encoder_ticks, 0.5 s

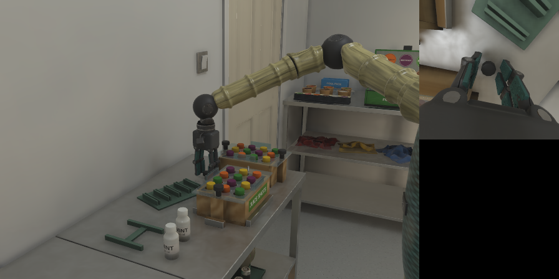R joints 117 52 46 92 -73 -67 -48, 789 -424 857, 0 1 -100, 98 -21 0, 42. Torso joints 587. Base. Camera 316 844 1399, 33 -90 -30, -94 -34 -1
3375,2645,2566,3093,1216,1281,1502,42,587,0,0,2048

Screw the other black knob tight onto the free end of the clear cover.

3373,2643,2566,3091,1216,1283,1500,21,587,0,0,2048
